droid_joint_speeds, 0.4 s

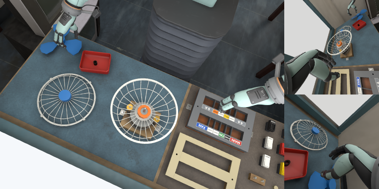R joints 79 90 -122 129 29 -61 137, 366 -384 113, 0 1 -100, 92 -38 0, 46, tips 13 10 105, 20 69 105, 6 69 105. L joints 84 83 -89 122 99 -39 15, 435 202 252, 0 0 -100, -61 79 0, 22, tips 12 -22 105, 20 -57 106, 5 -57 105. Torso joints 298. Base. Camera 714 -15 756, -38 -5 -93, -38 92 11

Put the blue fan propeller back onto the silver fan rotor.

[-0.45, 0.26, 0.01, -0.43, -0.95, 0.84, -0.05, 0.43, 0.000, 0.000, 0.000, 0.000, 0.000, 0.000, 0.000, 0.000, 0.000, 0.00, 0.00, 0.00, 0.00, 0.00, 0.00, 0.00, 0.73, 0.000, 0.000, 0.000, 0.000, 0.000, 0.000, 0.000, 0.000, 0.000, 0.000, 0.000, 0.000, 0.000]
